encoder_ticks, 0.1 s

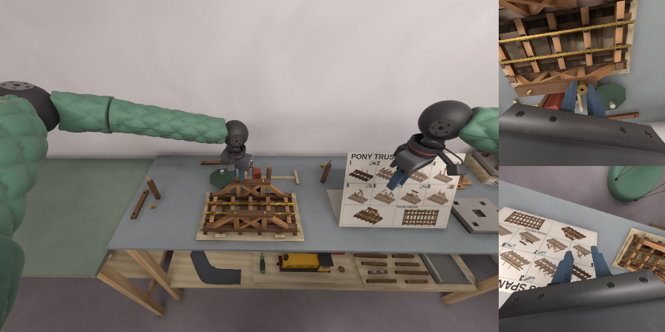R joints 119 81 -123 131 90 -84 20, 545 -428 1163, 0 0 -100, -48 87 0, 34. L joints 92 35 -109 112 85 -73 58, 679 59 1030, 0 0 -100, 34 94 0, 19. Torso joints 836. Base. Head 1 43. Camera 145 -2 1600, 73 2 -69, 3 -100 0
3407,2972,651,3541,3076,1087,2273,34,3097,2443,811,3326,3010,1218,2710,19,836,0,0,2048,2064,2537

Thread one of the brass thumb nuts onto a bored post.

3410,2972,653,3541,3080,1083,2273,34,3106,2442,804,3327,3016,1222,2387,0,833,0,0,2048,2063,2537
